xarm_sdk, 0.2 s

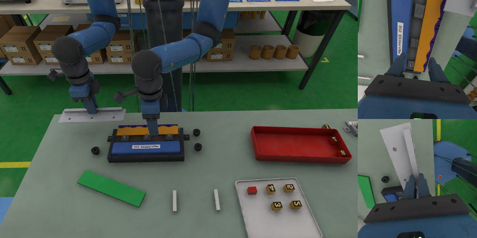R 349 -233 88, 0 1 -100, -100 -3 0, 11. L 419 -14 88, 0 0 -100, -100 -2 0, 60. Base. Camera 889 68 631, -67 0 -74, 0 100 0
right.set_servo_cartesian([349.4, -232.7, 88.2, -180.0, 0.5, -88.4])
right.set_gripper_position(103)
left.set_servo_cartesian([419.1, -14.1, 88.1, -179.8, 0.2, -88.8])
left.set_gripper_position(543)
base.move(0.0, 0.0, 0.0)

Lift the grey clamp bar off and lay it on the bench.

right.set_servo_cartesian([340.7, -271.4, 75.7, -179.9, -0.1, -88.4])
right.set_gripper_position(0)
left.set_servo_cartesian([410.2, -46.7, 87.2, -180.0, 0.0, -88.8])
